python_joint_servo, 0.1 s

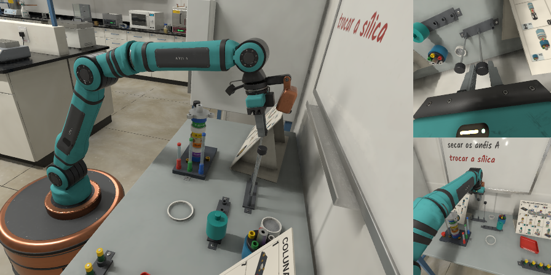R joints 10 23 59 0 81 0, 925 -146 258, 29 -5 -96, 16 99 0, 26. Camera 855 -831 588, -12 87 -49, 98 18 7
arm.servo_j([0.166, 0.395, 1.028, -0.002, 1.413, -0.002])
arm.gripper.move(0.026)

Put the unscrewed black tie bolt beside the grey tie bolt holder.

arm.servo_j([0.167, 0.394, 1.041, 0.000, 1.405, -0.002])
arm.gripper.move(0.019)
